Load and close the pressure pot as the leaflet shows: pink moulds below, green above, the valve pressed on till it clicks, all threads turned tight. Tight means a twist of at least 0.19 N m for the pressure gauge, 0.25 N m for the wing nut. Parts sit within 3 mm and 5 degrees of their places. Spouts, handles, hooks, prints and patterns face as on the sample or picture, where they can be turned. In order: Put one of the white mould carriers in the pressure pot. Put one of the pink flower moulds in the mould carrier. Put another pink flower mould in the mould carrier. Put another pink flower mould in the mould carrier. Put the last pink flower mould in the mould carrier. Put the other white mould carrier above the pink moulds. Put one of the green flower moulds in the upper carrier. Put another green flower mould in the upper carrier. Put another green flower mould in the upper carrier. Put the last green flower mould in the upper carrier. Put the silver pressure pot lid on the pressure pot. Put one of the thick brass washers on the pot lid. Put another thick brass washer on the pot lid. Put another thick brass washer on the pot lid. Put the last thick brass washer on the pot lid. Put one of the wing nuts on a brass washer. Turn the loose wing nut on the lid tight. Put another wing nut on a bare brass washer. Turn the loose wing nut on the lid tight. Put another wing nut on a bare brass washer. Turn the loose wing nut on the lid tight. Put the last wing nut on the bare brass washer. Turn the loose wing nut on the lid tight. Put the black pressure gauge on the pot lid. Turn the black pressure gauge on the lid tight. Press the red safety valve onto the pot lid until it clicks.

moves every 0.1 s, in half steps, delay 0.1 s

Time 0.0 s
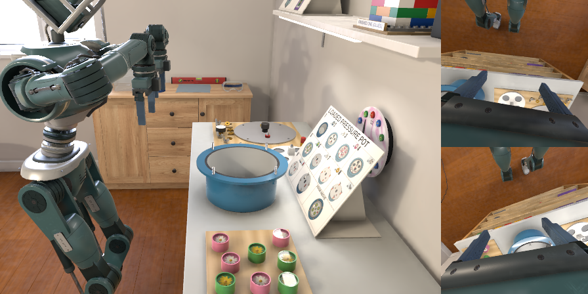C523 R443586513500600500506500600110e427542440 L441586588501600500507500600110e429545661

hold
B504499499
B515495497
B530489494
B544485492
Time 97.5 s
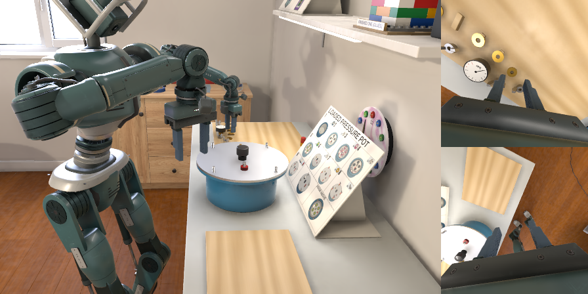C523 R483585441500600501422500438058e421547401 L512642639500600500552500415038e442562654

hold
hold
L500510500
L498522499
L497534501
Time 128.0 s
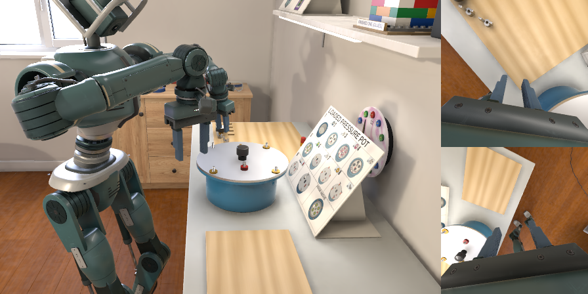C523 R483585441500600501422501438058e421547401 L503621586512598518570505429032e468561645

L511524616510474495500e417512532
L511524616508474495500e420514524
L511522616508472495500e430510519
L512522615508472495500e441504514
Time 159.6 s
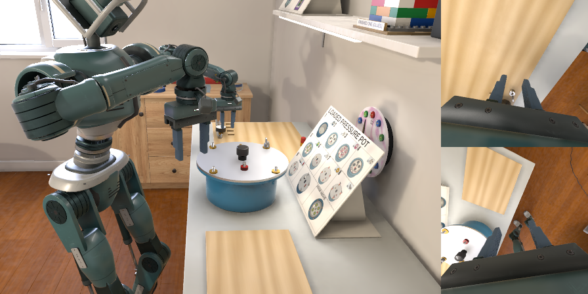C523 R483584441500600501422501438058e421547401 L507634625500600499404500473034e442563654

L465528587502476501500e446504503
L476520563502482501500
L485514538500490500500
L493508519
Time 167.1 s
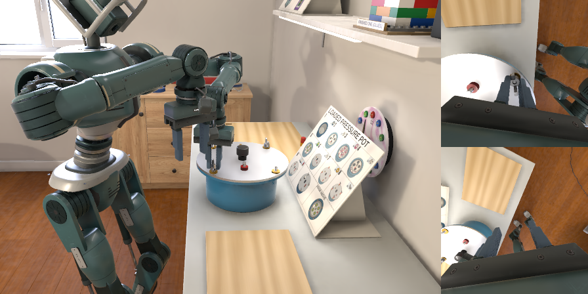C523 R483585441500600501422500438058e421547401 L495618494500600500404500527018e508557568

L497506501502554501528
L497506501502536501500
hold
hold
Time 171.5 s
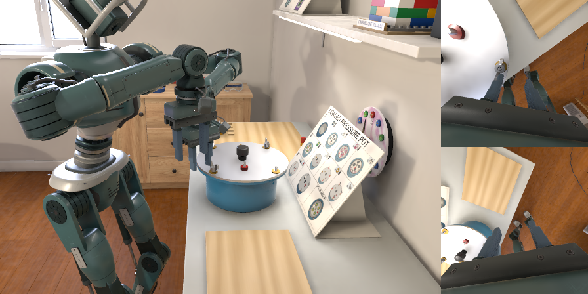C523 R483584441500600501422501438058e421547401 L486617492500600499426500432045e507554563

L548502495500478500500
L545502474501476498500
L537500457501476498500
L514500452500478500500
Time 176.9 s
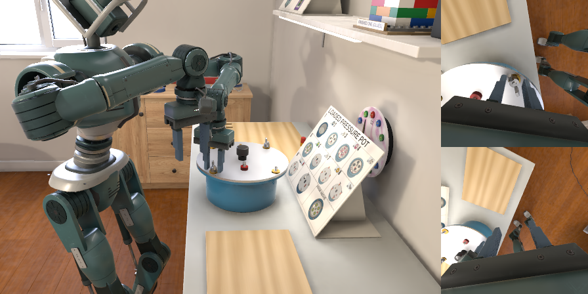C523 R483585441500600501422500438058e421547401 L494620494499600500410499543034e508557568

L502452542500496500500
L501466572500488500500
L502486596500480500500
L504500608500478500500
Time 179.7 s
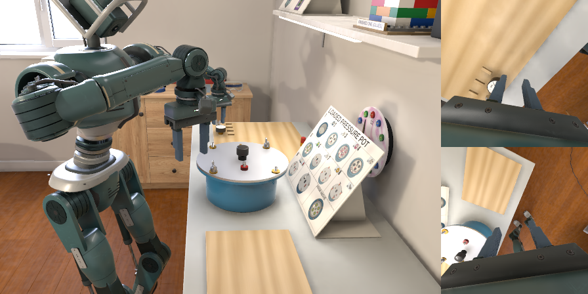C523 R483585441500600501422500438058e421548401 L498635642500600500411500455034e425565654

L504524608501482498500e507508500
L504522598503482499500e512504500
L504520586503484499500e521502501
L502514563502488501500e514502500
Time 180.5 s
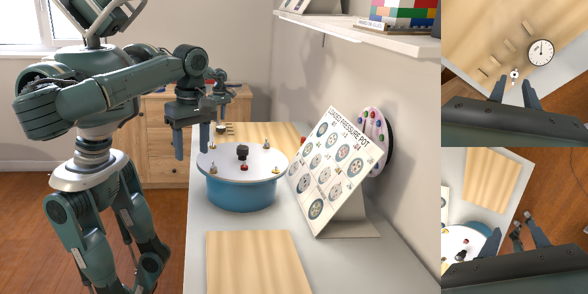C523 R483584441500600501422500438058e421547401 L499642674500600500421500439034e429566654

hold
L500502500
L500510500499500502500
L498522499499502502500
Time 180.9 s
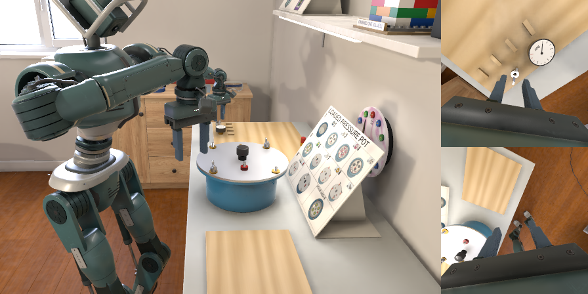C523 R483585441500600501422500438058e421547401 L499642674501600500421501439034e429566654

L500534500
L500542500
L500538500
L500526500
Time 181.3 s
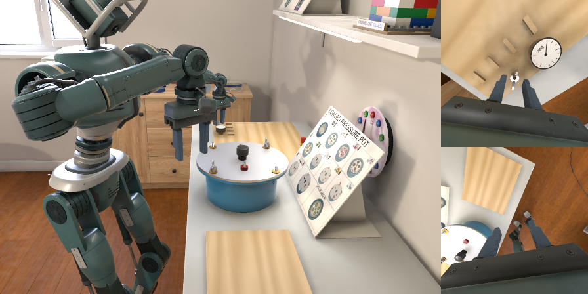C523 R483585441500600501422500438058e421547401 L499648674500600499420500440034e431567654

L500512500
hold
hold
L500500500502500501466
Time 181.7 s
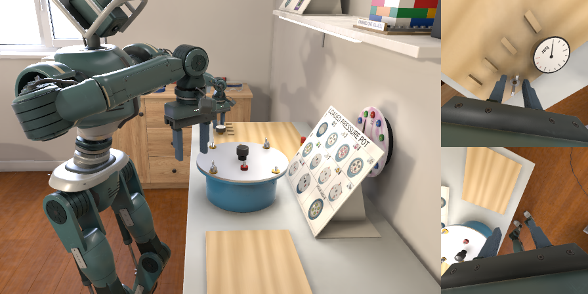C523 R483585441500600501422500438058e421547401 L498652674500600500420500439034e433567654

hold
hold
hold
hold
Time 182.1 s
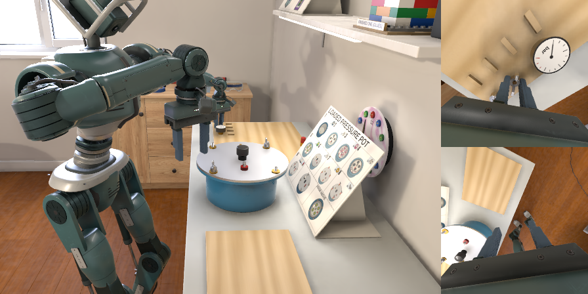C523 R483585441500600501422500438058e421547401 L498652674499600500420500439019e433567654

hold
L501488498e491506499
L502470494
L506450475
L510440454499500502500
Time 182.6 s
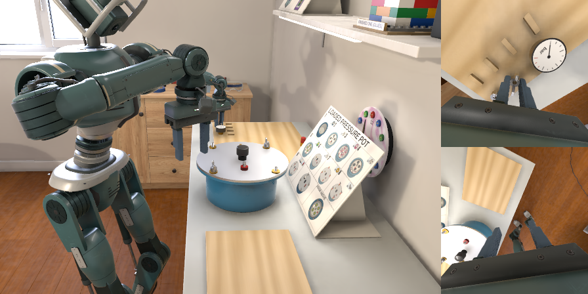C523 R483584441500600501422500438058e421547401 L499649673500600500420500439019e431567654

L519446426499504502500
L524460404499508502500e504496500
L526472390500510500500e514502500
L527474389498510499500e522500500
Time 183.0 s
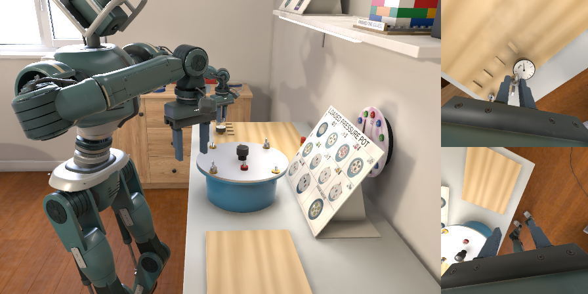C523 R483585441500600501422500438058e421547401 L502638659499600500419499442019e430565655

L527474389498508499500e534496498
L526474390499508502500e544494498
L527474389499508502500e554498494
L526476390500508500500
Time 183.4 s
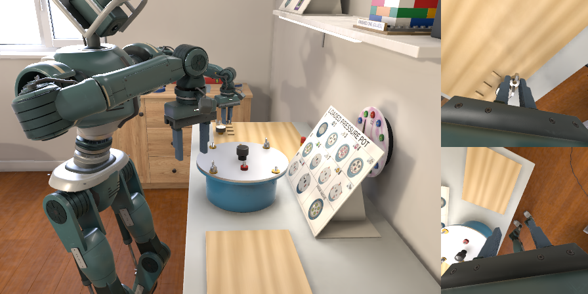C523 R483585441500600501422500438058e421547401 L508633636499600501415500447019e437564654

L526474390498508499500
L526474390498508499500
L527474389498508499500
L527474389500508500500
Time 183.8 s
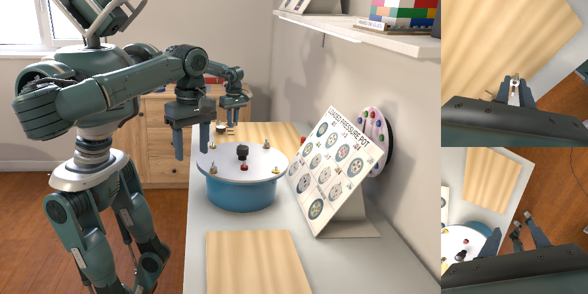C523 R483584441500600501422500438058e421547401 L514627613499600500412500452019e451563652

L526474390499508502500
L526474390499508502500
L527474391498508499500
L526474390498508499500e582482439
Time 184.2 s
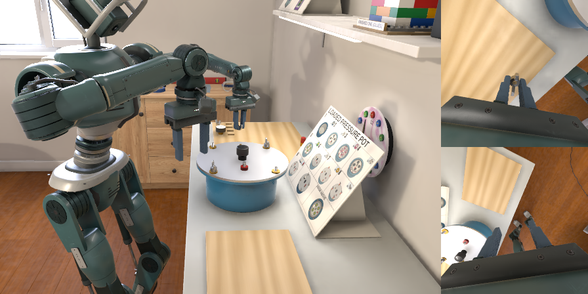C523 R483585441500600501422500438058e421547401 L519622589499600500409499458019e469561644

L526474390500508500500e582478432
L526474390500508500500e577478426
L526476390498508499500e569478419
Re500502500 L527476391498508499500e563482414
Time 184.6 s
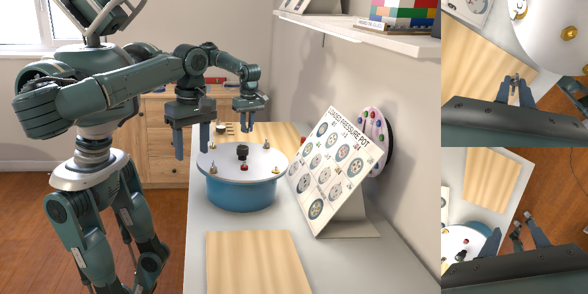C523 R483584441500600501422500438058e421547401 L525616566499600500407499463019e487556630

L527472391501510498500e557486411
L526476390500510500500e552486405
L524480389498508499500e543486399
L527478389498506499500e536486397
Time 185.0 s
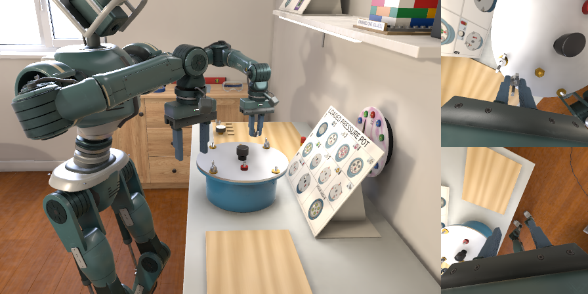C523 R483585441500600501422500438058e421547401 L531611543499600501405499469019e500553611

L527478389499508497500e528488394
L527480389499508497500
L526482390499508497500
L526482393498508499500
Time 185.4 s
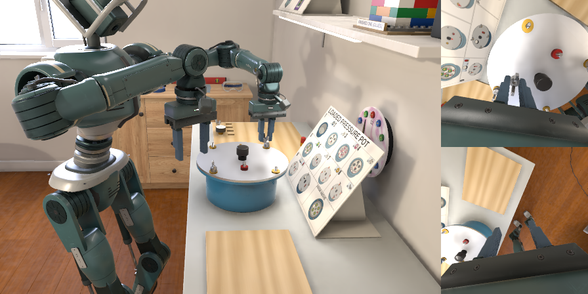C523 R483584441500600501422500438058e421547401 L536606519499600500403499475019e507550588

L524484404498508499500
L519490422500506500500
L513504451
L508514477499502497500
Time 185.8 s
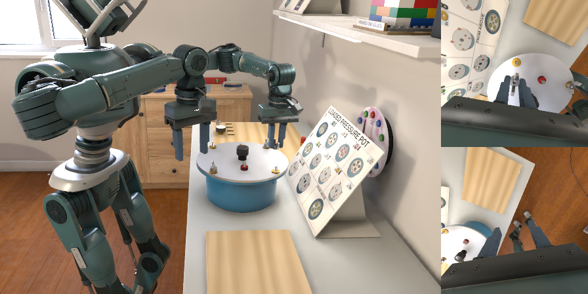C523 R483585441500600501422500438058e421547401 L541603499499600500402499480019e507550565

L504514493
hold
hold
hold
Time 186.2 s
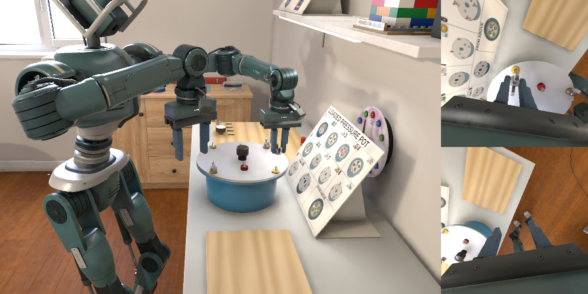C523 R483585441500600501422500438058e421547401 L542606496500600500402500481019e506552561

L499508502
L497520501
L497536501500502500500
L497544501
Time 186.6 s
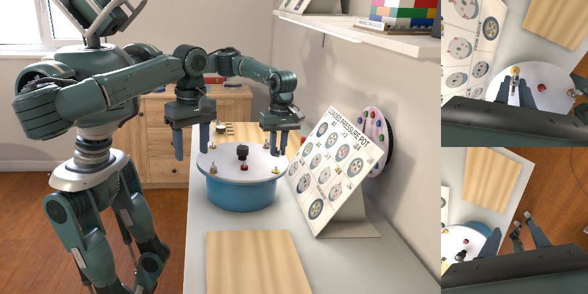C523 R483585441500600501422500438058e421547401 L542608496500600500402500481019e506553562

L496540502
L497528501
L500518500
L500516500
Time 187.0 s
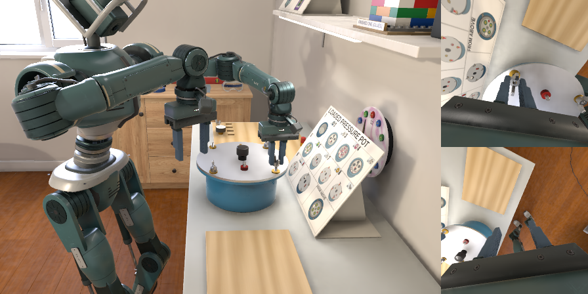C523 R483585441500600501422500438058e421547401 L541616496500600500402500481019e507556562

L501516498
L500522500
L500524500
hold
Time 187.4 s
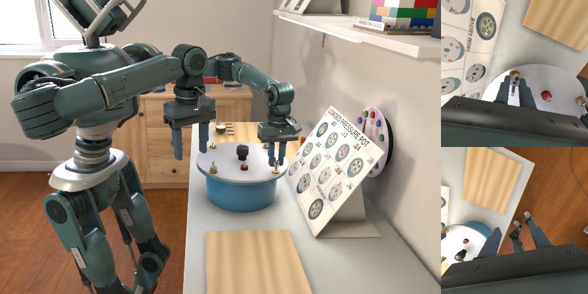C523 R482584441500600501422501438058e421547401 L541617496501600499402501481019e507557562

hold
hold
L499504502500524500500
L499504502502548501500
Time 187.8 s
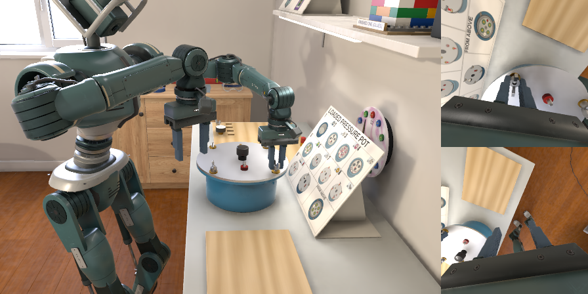C523 R483585441500600501422500438058e421547401 L542619495500600500401500483019e507558562

L499504502501558503500
L499504502501558503500
L499504502500558500500
L499504502500554500527
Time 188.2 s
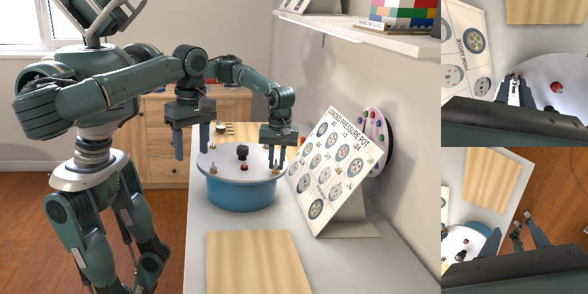C523 R483585441500600501422500438058e421547401 L542619495500600500403500523019e507559562

L499504502502536501500
hold
hold
hold
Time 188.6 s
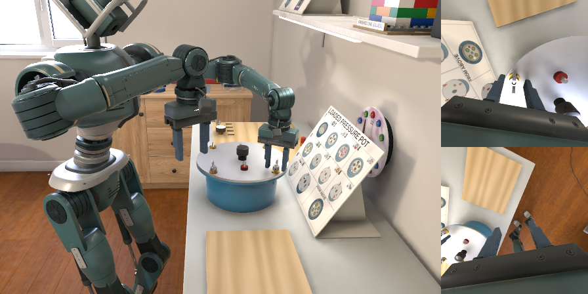C523 R483585441500600501422500438058e421547401 L542619496500600500410500543045e507559562

hold
L501498498
L508486495
L516476494500498500500
L526482507500490500500
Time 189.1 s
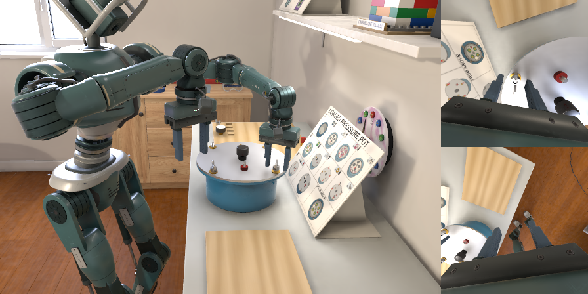C523 R483585441500600501422500438058e421547401 L543617495500600500410500543046e506559561

L533494523500482500500
L540500519500478500500
L540500500500478500500
L533500478498478499500
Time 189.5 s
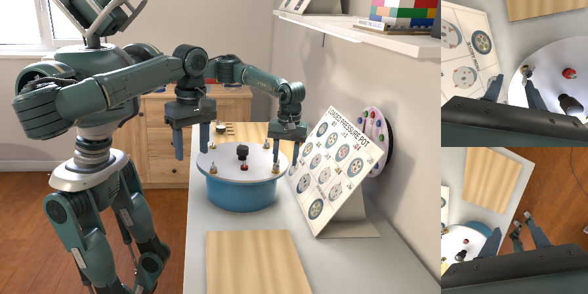C523 R483584441500600501422500438058e421547401 L550616498499600500404499529047e506558557

L519500463499476497500
L498500458501476498500
L480500461498478499500
L466502478498478499500
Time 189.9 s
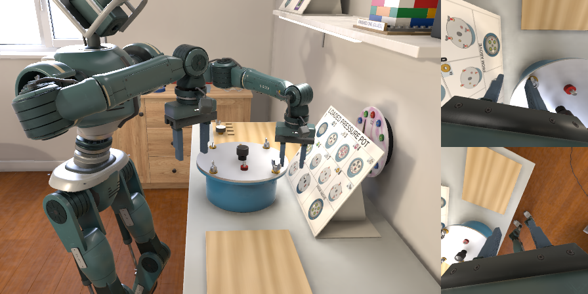C523 R483585441500600501422500438058e421547401 L552616492499600500401499515046e503559548

L461502498500476500500
L463500524500476500500
L468500539499478502500
L488500552501478503500
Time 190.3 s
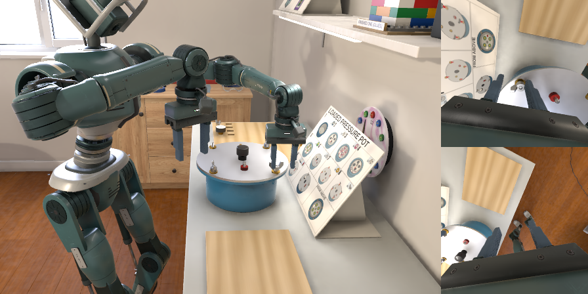C523 R483585441500600501422500438058e421547401 L545616492501600499400501498046e505558555

L507502555502478501500
L527502543502476501500
L537502524500476500500
L539500499500478500500
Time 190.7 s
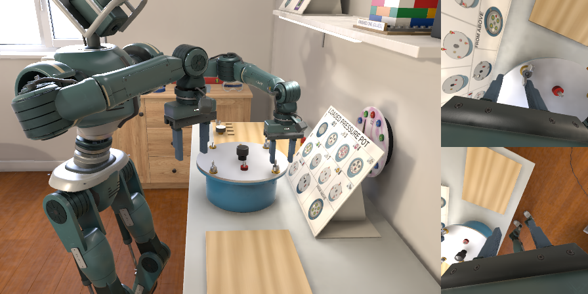C523 R483584441500600501422500438058e421547401 L547616501499600500402499481047e507558565

L536500478501478498500
L519500463501478498500
L501500458501478498500
L480500465500478500500
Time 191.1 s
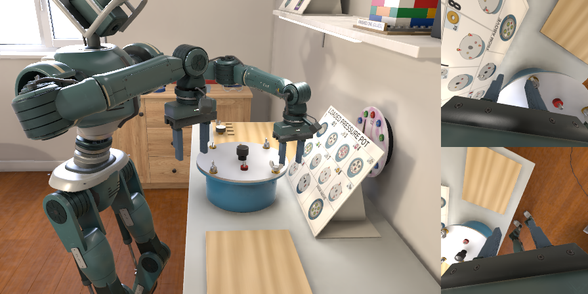C523 R483585441500600501422500438058e421547401 L553616497500600500406500466046e505559556

L466502478500476500500
L458502499498476499500
L451502516497478501500e516484560
L457502534499478502500
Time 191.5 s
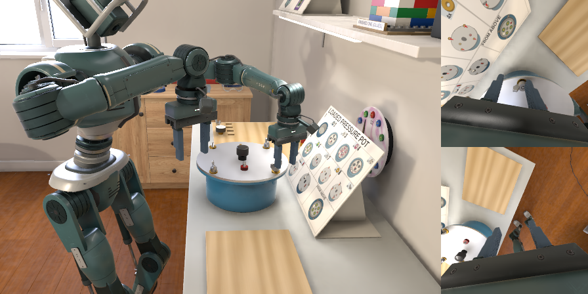C523 R483585441500600501422500438058e421547401 L547616495501600500413501450045e505558556

L470502547500478504500
L482506550503480507500
L513502542501478503500
L536502518501478503500
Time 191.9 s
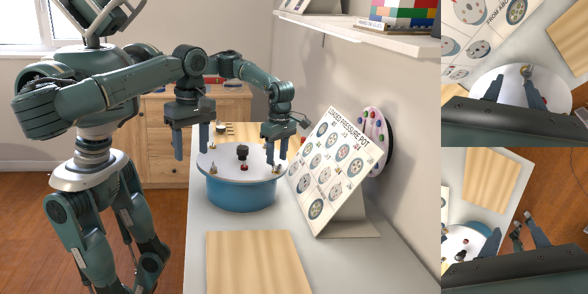C523 R482584441500600501422501438058e421547401 L543616503501600499423500437047e508556569

L545502500502478501500
L535500480501478498500
L522500466501476498500
L502500461500476500500
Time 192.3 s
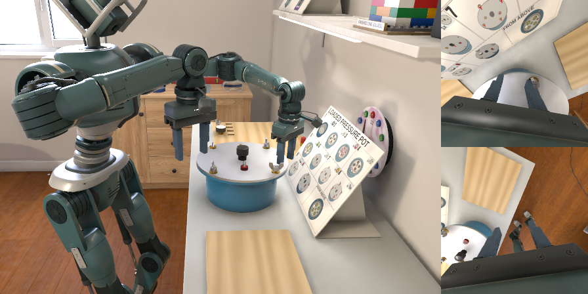C523 R483584441500600501422500438058e421547401 L550617502500600500434500425046e507557564

L481500464500478500500
L463500481498478499500
L449500494498478499500
L450500515500478500500
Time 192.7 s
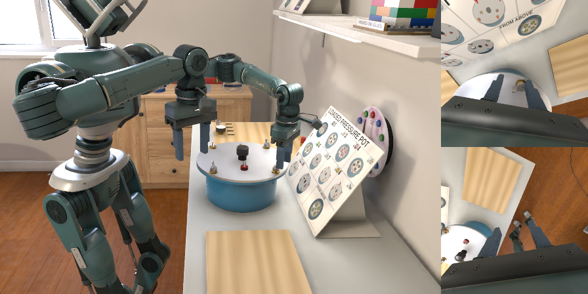C523 R483585441500600501422500438058e421547401 L546617497500600500448500415046e506557559

L456502536501478503500
L475502546501478503500
L500500545500478500500
L522500533502478501500
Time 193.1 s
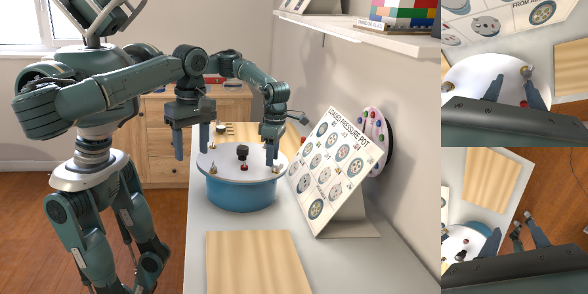C523 R483584441500600501422500438058e421547401 L539617503500600499463499407047e508555570

L536500521502476501500
L542502501500476500500
L538502482501476498500
L522500466501476498500
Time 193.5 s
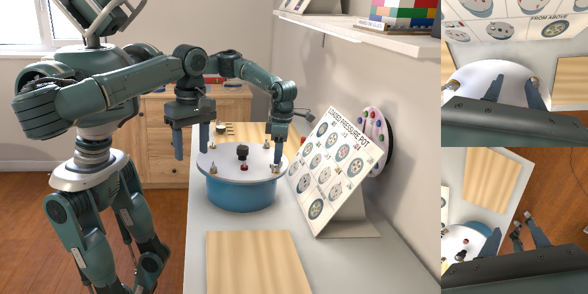C523 R483584441500600501422500438058e421547401 L546617506499600500479500402046e508556571

L500500460500478500500
L477500466498478499500
L459500471498478499500
L448500488500478500500
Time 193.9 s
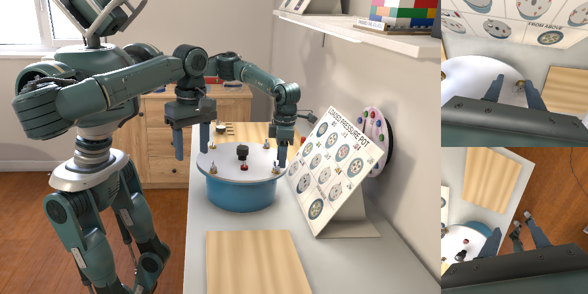C523 R483585441500600501422500438058e421547401 L545617499500600500496500400045e507556563

L447502501499480502500
L476502496499488502500
L509504482500496500500
L522514481
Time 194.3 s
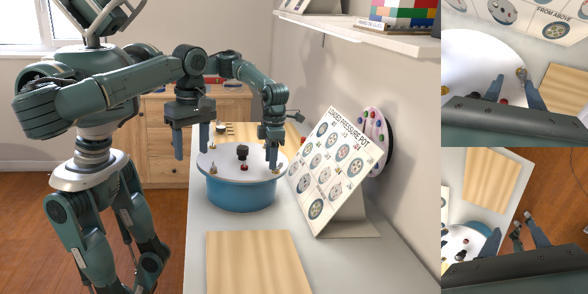C523 R483584441500600501422500438058e421547401 L538617497500600500508500400046e507555566

L518520490
L510514499
hold
hold
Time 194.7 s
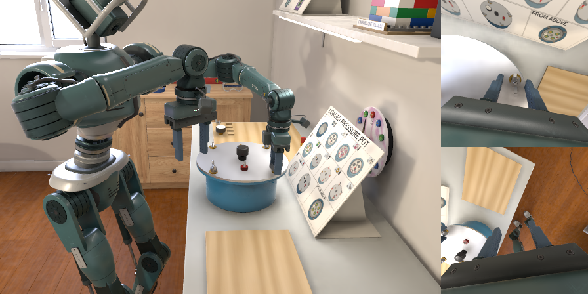C523 R483584441500600501422500438058e421547401 L541620496500600500508500400046e507557561

L501500498500500500460
L500500500500500500460
L500500500500500500460
hold
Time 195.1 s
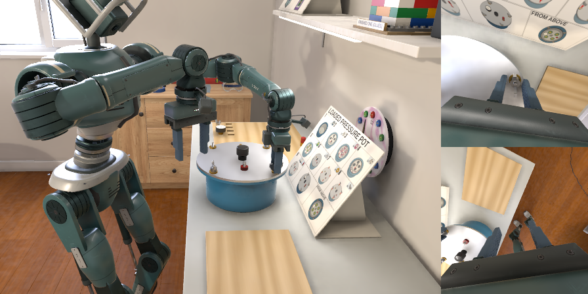C523 R483585441500600501422500438058e421547401 L541620495500600500507500400028e506557561

hold
hold
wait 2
L499500502500540500500
L499500502500580500500
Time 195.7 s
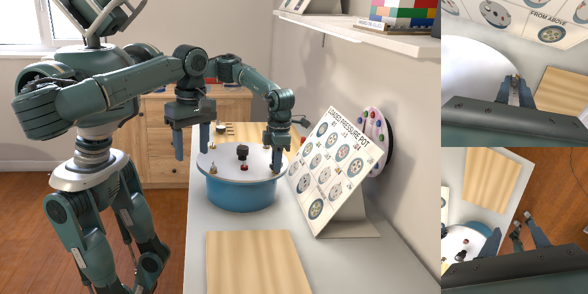C523 R483585441500600501422500438058e421547401 L542620495500600500507500400018e506557561

L499500502502598501500
L499500502502600501500
L499500502502600501500
L499500502500600500500
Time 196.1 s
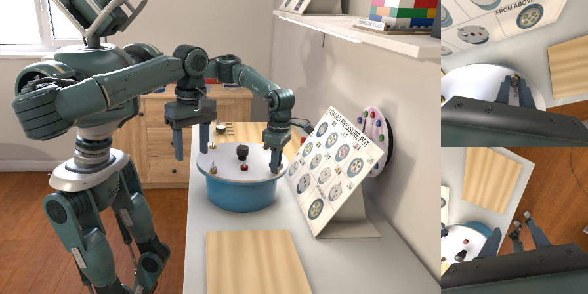C523 R483585441500600501422500438058e421547401 L542620495500600500439500421018e507558561

L499500502500600500500
L499500502502600501500
L499500502502600501500
L499500502502600501500
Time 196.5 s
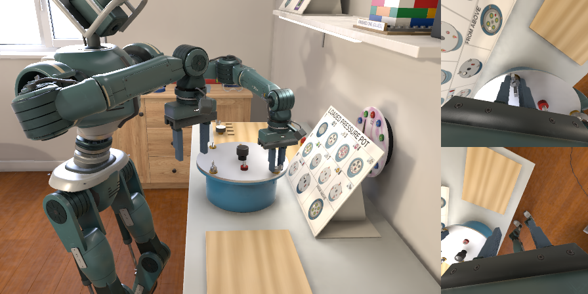C523 R483585441500600501422500438058e421547401 L542620495500600500404500472018e507559562

L499500502502600501500
L499500502502594501500
L499500502501560503500
hold
